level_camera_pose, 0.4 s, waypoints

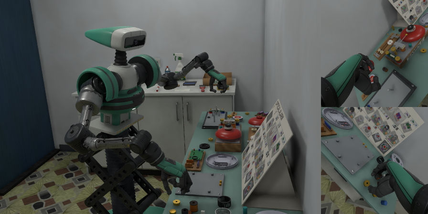R 13 590 1008, 0 100 0, 100 0 4, 30, tips 15 24 125, 24 70 125, 7 69 125, -10 41 66, -21 39 60. L 294 455 1786, 0 100 0, -83 0 55, 12, tips 18 -28 106, 18 -66 108, 6 -43 74, -10 -40 66, -22 -39 59. Base. Camera 648, -2 28 96, 100 7 0
R503648502500600500600500504030t500500500i500500500m500500500r500500500l500500500 L573614696500600500417500555012t500500500i500500500m500500500r500500500l500500500 B500500500

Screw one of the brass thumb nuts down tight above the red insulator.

R503658502500600500600500504031 Li500500499l500500499
